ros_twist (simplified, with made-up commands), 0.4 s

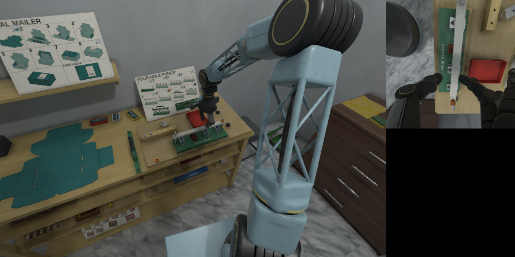R 689 -64 971, 4 2 -100, 99 16 5, 37, tips 0 -31 176, 30 125 157, 0 29 178, -30 117 164. Camera 18 183 1636, 68 -18 -71, -25 -97 0

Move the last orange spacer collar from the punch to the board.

twist: {linear: {x: 0.067, y: -0.222, z: -0.004}, angular: {x: 0.00, y: 0.00, z: 0.00}}
gripper: {position: 0.037}
thumb: {thumb_x: 0.000, thumb_y: 0.000, thumb_z: 0.000}
index: {index_x: 0.000, index_y: 0.000, index_z: 0.000}
middle: {middle_x: 0.000, middle_y: 0.000, middle_z: 0.000}
ring: {ring_x: 0.000, ring_y: 0.007, ring_z: -0.004}
